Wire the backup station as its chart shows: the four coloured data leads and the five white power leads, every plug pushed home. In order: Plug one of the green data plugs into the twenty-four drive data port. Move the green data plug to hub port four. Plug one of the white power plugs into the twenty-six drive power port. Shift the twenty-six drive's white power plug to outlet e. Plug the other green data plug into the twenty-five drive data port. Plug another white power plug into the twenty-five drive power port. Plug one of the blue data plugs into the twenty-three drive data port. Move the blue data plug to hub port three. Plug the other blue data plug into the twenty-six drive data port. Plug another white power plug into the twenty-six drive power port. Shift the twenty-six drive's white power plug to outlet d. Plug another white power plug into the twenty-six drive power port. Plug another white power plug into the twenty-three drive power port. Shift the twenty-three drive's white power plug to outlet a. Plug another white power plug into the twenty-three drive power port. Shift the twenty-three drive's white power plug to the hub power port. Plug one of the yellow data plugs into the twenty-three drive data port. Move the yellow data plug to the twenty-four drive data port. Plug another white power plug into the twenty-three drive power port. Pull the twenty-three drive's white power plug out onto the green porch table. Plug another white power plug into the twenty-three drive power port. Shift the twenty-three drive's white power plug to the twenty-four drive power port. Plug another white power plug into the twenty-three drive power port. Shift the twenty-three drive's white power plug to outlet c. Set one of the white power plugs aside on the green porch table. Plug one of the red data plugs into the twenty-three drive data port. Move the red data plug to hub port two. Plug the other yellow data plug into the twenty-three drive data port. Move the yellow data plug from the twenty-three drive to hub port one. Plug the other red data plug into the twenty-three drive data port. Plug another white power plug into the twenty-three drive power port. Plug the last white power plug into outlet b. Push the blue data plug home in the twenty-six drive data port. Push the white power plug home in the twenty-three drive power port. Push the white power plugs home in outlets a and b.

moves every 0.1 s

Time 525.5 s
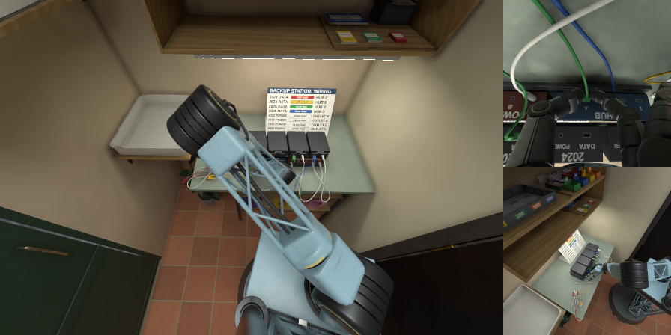C557 R530712393496573568400496498010t500483676i530623659m500516678r470624657e475565321

hold
Rm500497500
hold
Rt500499500m500499499
R499501501t500495500m500503499
R498502498501501500500t500493500m500504499
R499501497t500494499m500504499
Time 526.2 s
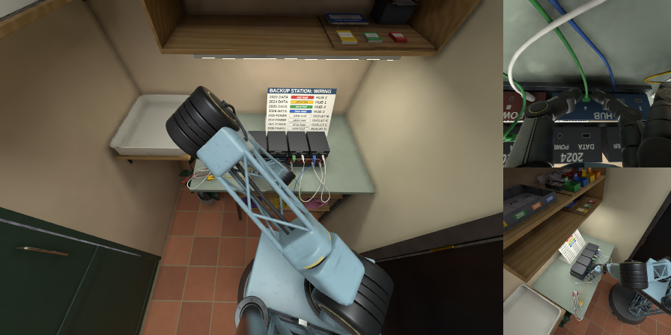C557 R529712392496573568400496499017t500478676i530623659m500518678r470624657e474565321

Rm500504500
R501500499t500499500m500504500
Rt500501500m500504500
hold
Rm500503501
R499500500
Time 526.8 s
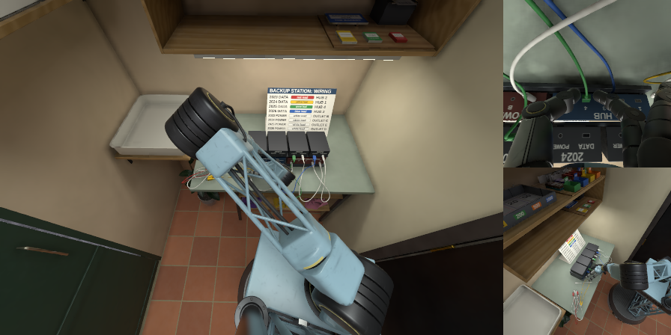C557 R529712392496573568400496499022t500476676i530623659m500521677r470624657e473565321

Rm500502502
R499501500
hold
hold
Rm500503501
hold
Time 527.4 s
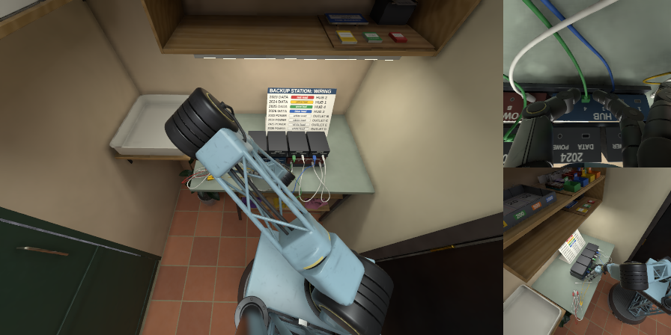C557 R529712392496573568400496499021t500476676i530623659m500520678r470624657e473566320

R500499498
R500498495500499500500m500504501
R500495494
R501491497
R501485497m500498500
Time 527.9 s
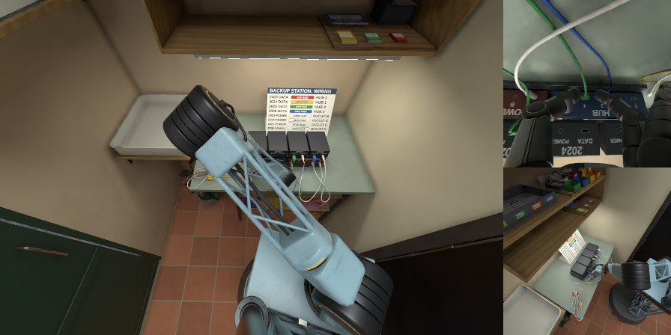C557 R529710390496573568400496498024t500476676i530623659m500524679r470624657e474564319

R501478493
R500473489m500497499
R500472487
R500472488e509470478
R500472489e510470477
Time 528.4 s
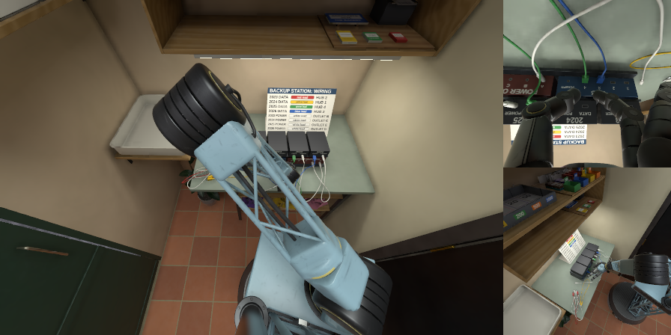C557 R529696384496573568400496498021t500476676i530623658m500521678r470624657e478549310

R500478491e509476481
R500489495e505488490
Re501497498
hold
hold
hold
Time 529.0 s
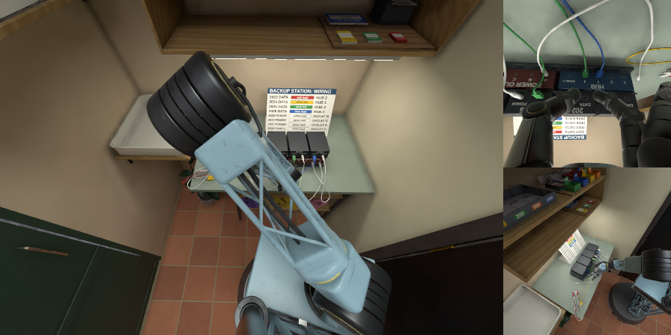C557 R529692382496573568400496498021t500476676i530623658m500521678r470624657e481543306

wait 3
Rt500497502m500504502
Rt500480506m500520505
Rt500461507m500545506
Rt500444502m500555501
Rt500449496m500551495
Rt500465493
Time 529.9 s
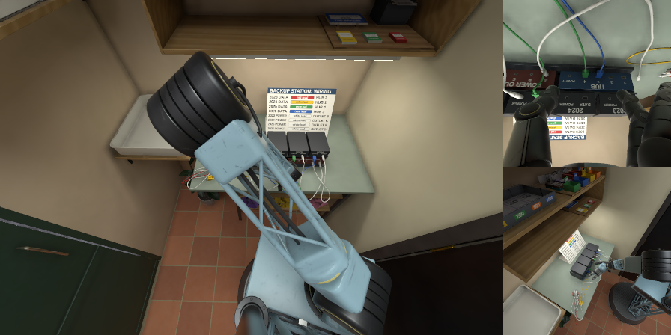C557 R529692382496573568400496498124t500428682i530623658m500575683r470624657e481543306

Rt500479494
Rt500488496
Rm500502499
Rt500498497m500499499
Rt500511503m500483505
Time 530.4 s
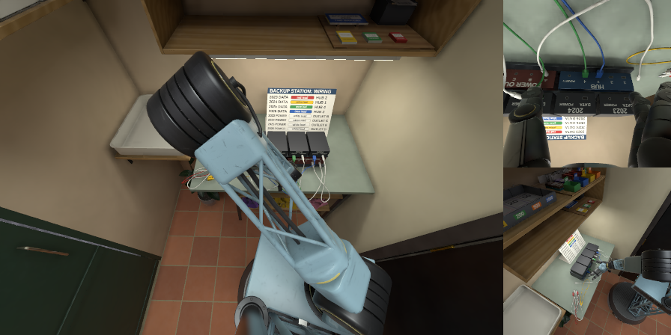C557 R529692382496573568400496498152t500407676i530623658m500590678r470624657e481543306

Rt500524508m500480506
Rt500528509m500480505
Rt500525506m500480503
Rm500480503
Rt500510501m500480502
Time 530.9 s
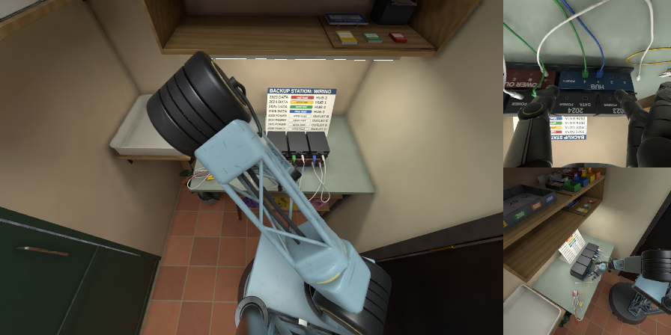C557 R529692382496573568400496498101t500436684i530623658m500561685r470624657e481543306

Rt500509500m500481500
Rt500509499
Rt500510499m500491499
Rt500512498m500492498
Rt500513497m500493498
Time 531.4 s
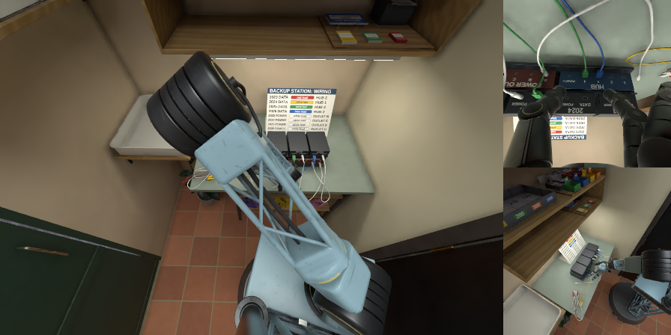C557 R529692382496573568400496498068t500449684i530623658m500540685r470624657e481543306

Rt500513497m500494498
R496498500t500483493i500501499m500506489
R489494500t500482494m500504484
R486493500498502501500t500486495m500501481
R490495501494505503500t500500497i500502498m500495485
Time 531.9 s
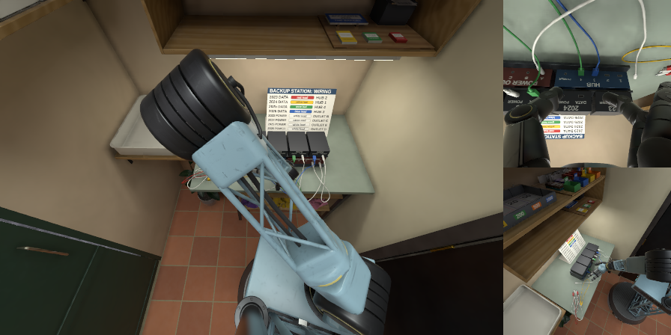C557 R526691383496574568400496499071t500443677i530622659m500537668r470624657e481541302

R495497502491511505500t500507499m500492492
R496497502489517507500t500510497m500491497
R494496500488522508500t500512492m500490499
R491495501488525509500t500512487m500489499
R488495502488527510500t500511485m500488500
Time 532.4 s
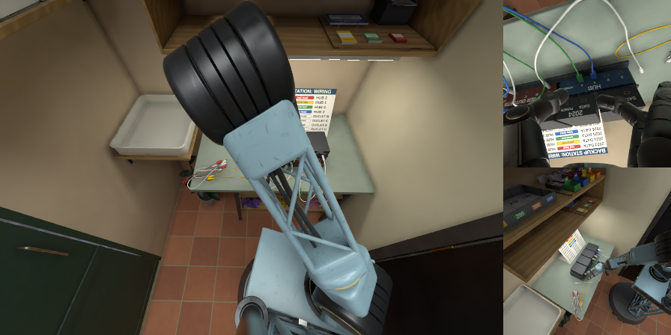C557 R523689383505584553406486531044t500457669i530622660m500524660r470624657e495528300

R484494502488528511500t500510488m500490500
R479492502488528511500t500509493m500495500
R472491502488528511500t500508498m500496500
R461491503488527510500t500506500m500498500
R450490505488527509500t500505501
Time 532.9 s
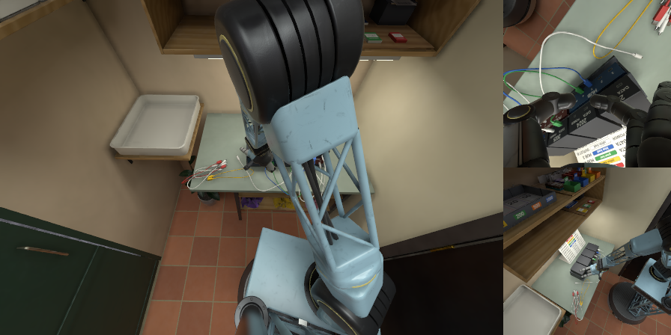C557 R510686383509595531437482575021t500470657i530622660m500514660r470624657e507522302

R441491509489525508500t500507501
R436493513491521506500t500509500
R437498520493517503500
R440503528494514501500t500506500
R458510539496510498500t500505500
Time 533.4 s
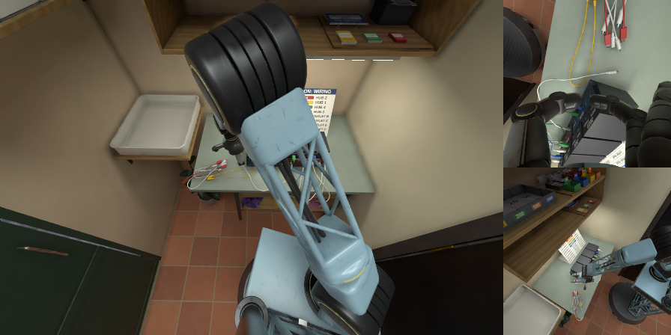C557 R479683391510599513469491595011t500479658i530622660m500514660r470624657e496532307

R487517549499506495500t500504500
R512524551501502492500t500501499m500498499
R526528546503499491500t500503498i500500499m500493497r500495504
R525532535505497492500t500500499i500503497m500499500r500501500
R517535522505497493500t500502500i500505496m500502501
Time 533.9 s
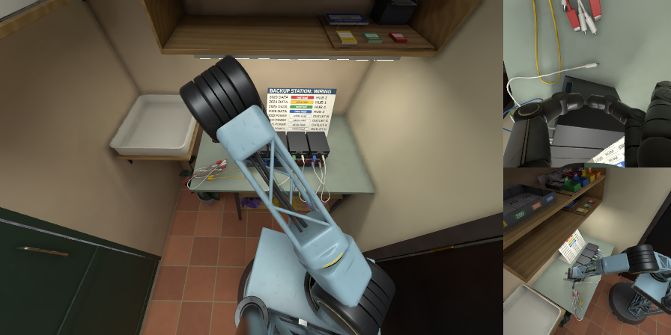C557 R482695414523596513473494596004t500483657i530619662m500510658r470622659e485552321

R508535511504497495500i500505496
R502531505503498498500i500505496
R501521501i500501499
R502510499
hold
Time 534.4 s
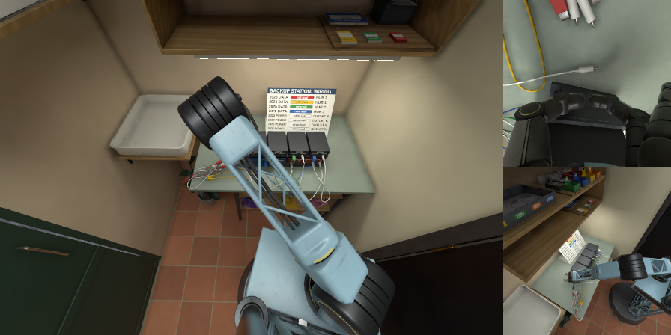C557 R483708417527595516471492595006t500484658i530625657m500513660r470625657e480562325

hold
hold
hold
R500502500
R500504500
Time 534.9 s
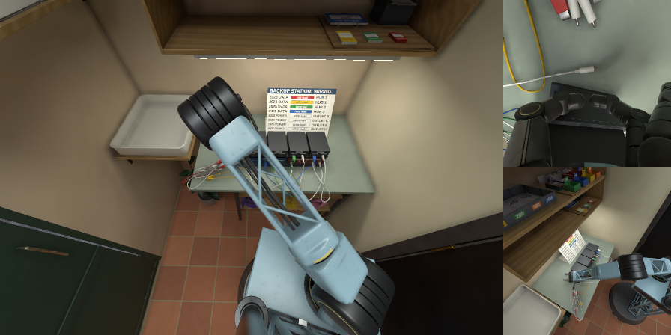C557 R483709417527595517470491595006t500484658i530625657m500513660r470625657e480562325

R500506500
R500506500
R501506499
R501506500
R500506500
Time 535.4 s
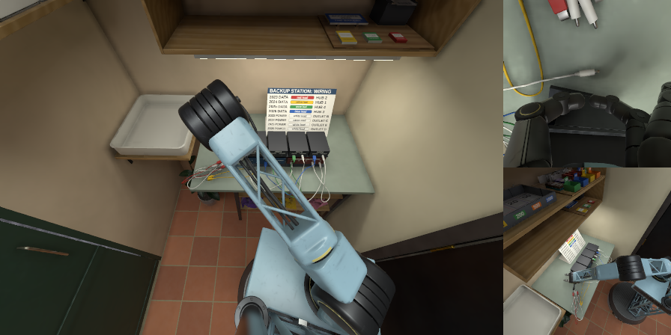C557 R483712417527595517470491595006t500484658i530625657m500513660r470625657e479564326

R500506500
R500506499
R500506500
R500506500e495506499
R500506500e495506498
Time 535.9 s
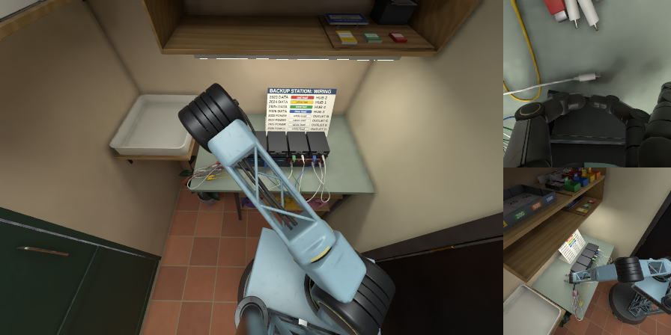C557 R483715417527595517470491595006t500484658i530625657m500513660r470625657e478567326

R500506499e496505499
R501505500e499503501
R501505501e499503502
R501504500e499503501
R500504500e499503501
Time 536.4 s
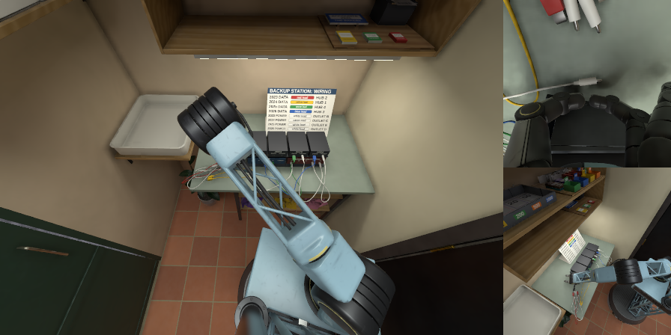C557 R483718417527595517470491595006t500484658i530625657m500513660r470625657e477569327

R500504500e500503501
R501505500e500503502
R501505500e499503501
R500504500e499503501
R500504500e499503501
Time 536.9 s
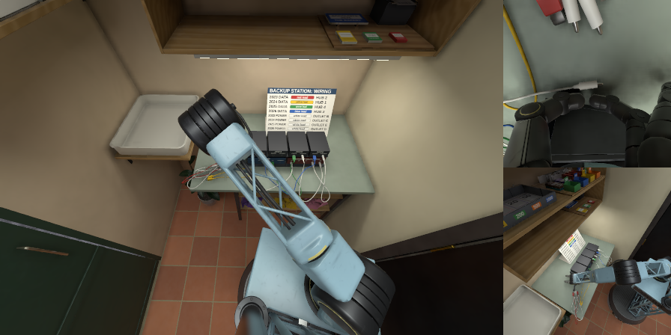C557 R483720417527595517470491595006t500484658i530625657m500513660r470625657e477571328

R500505500e499503501
R500505500e500503502
R500505500e500503501
R500500500
hold
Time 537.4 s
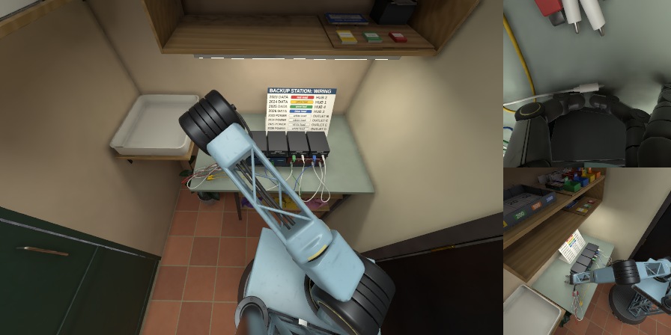C557 R483721417527595517470491595006t500485657i530625657m500513660r470625657e477572328

Rt500499502
hold
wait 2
R498499500501500499500t500499501
R495499500
R491499500
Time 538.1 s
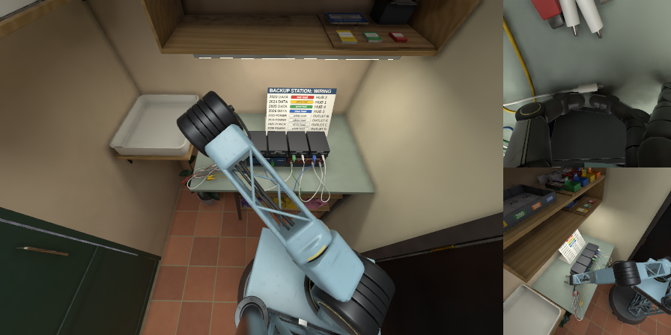C557 R482721417527595518470491595006t500484658i530625657m500513660r470625657e475572327

R489499500
R487500500
R485500500
R484500501t500500499
R485500501
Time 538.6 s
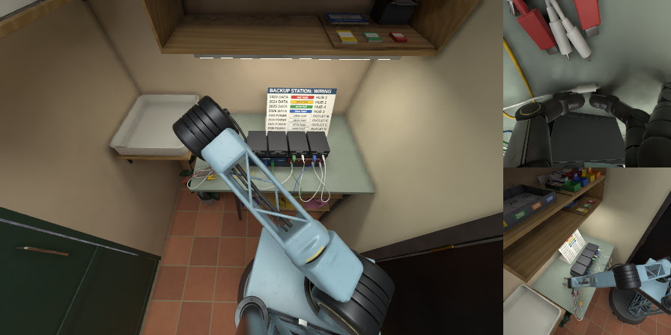C557 R476721417527595518470491595006t500484658i530625657m500513660r470625657e473574326

R486500501
R488499501
R497494500
R505487500
R508477500
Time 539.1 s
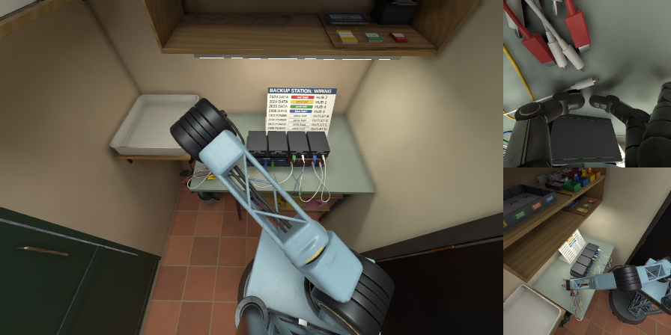C557 R472718418528594518470491595006t500484658i530625657m500513660r470625657e472574325

R506472499
R503479500
hold
hold
hold
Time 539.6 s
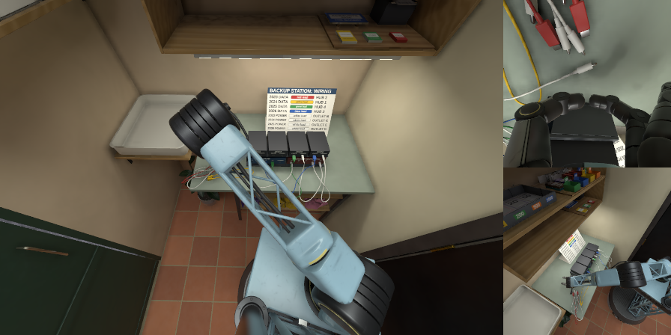C557 R474711418527595518470491595006t500484657i530625657m500513660r470625657e474568323

R497490497t500498500m500502500
R495483496500498500500t500495500m500506500
R495485496499491498500t500492500m500508500
R498493497499483495500m500507500
R497496499498477493500
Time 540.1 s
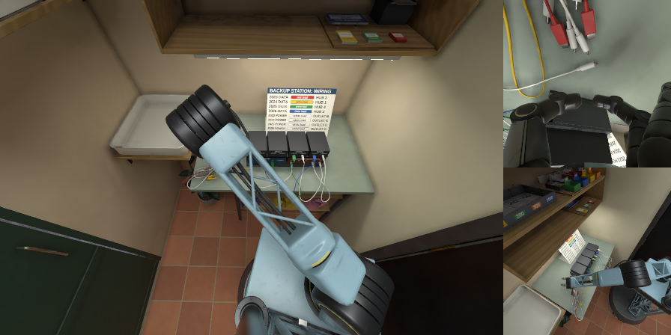C557 R472706416528594520459493591019t500478658i530625657m500520660r470625657e474564320

R497494499497473491500
R497492499496472490500
R496492499495472490500
R493489499494473490500
R493487500492473491500e505492499
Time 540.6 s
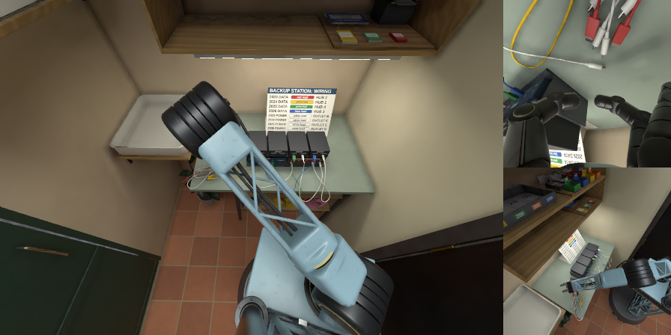C557 R470703416531591527424507564023t500476657i530625657m500522660r470625657e475560318

R492485500490473492500
R492485500489473492500
R492484500488474494500
R493484500486475496500
R495485500485476499500
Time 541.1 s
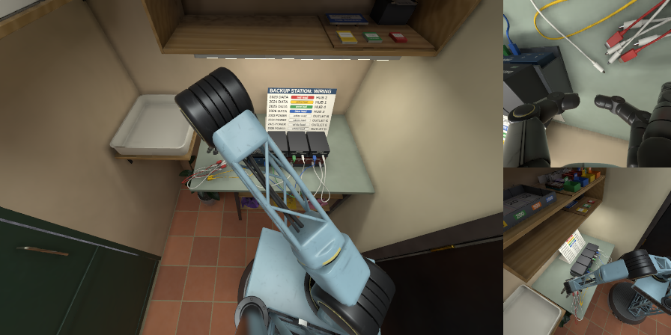C557 R465695416530592524405527513023t500476657i530625657m500522660r470625657e484555322

R497489500484477502500
R500495498484478505500
R503499498484479508500
R506506497485480512500e540498525
R508513496486482515500e537502524
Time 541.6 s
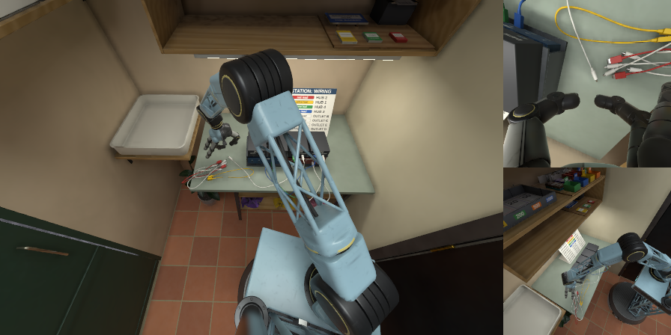C557 R465692414515599508407516468023t500476657i530625657m500522660r470625657e502551333

R508518497488483516500e540506527
R507519499490485515500
R506520500493489513500
R503522499496494509500
R501524499498497505500
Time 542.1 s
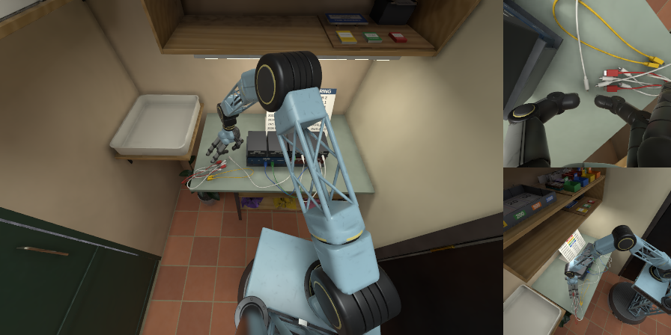C557 R467702413493600494416491446023t500476657i530625657m500522660r470625657e519557346

R500523500
R501515500
hold
R500500499
hold
